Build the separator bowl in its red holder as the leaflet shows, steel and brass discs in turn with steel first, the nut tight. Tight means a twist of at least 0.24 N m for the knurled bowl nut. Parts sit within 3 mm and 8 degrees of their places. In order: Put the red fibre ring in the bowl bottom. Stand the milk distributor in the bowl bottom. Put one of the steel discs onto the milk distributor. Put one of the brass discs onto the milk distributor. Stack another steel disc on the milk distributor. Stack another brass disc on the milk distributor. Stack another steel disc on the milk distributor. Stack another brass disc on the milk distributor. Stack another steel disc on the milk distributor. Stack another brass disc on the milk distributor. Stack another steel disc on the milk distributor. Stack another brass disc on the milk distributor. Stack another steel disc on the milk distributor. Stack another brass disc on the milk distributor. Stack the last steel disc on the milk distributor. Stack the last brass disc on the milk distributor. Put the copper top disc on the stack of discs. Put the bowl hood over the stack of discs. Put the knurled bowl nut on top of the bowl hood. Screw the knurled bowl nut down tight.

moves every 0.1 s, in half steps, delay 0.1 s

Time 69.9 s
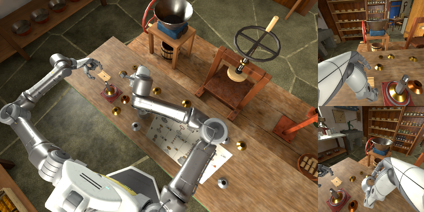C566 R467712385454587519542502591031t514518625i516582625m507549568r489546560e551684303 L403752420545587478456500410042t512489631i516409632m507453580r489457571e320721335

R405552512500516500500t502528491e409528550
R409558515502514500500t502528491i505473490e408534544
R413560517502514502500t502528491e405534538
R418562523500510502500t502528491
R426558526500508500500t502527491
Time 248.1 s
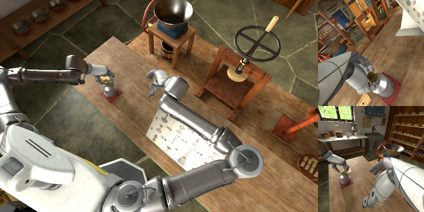C566 R488699366450587501502500600085t510500634i526602636m507601635r489544571e568661269 L420746400499600499410498455034t515473634i526423635m506422635r490455561e313686366

L502498498504392500500t500502500
L502498498502396500500t500502500i500499500r500501503
L502496498502406500500t500499500i500502500m501502500r500502508
L500496498502428502500t501496500i500504500m501500500
L500498498502454504500
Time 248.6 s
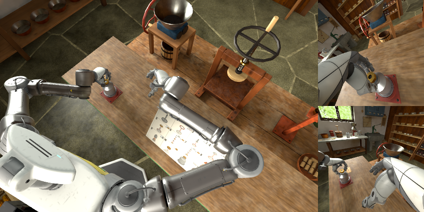C566 R488699366450587501502500600085t510500634i526602636m507601635r489544571e568661269 L420746400501600499481500402036t514474634i526423635m507421635r490457569e324708366

L500500496502478504500i500504500
Lt500497500i500504500
L498498498i499500500
L498498498500508500500t500497500i499499500
L500498498500534500500t500497501e468472497
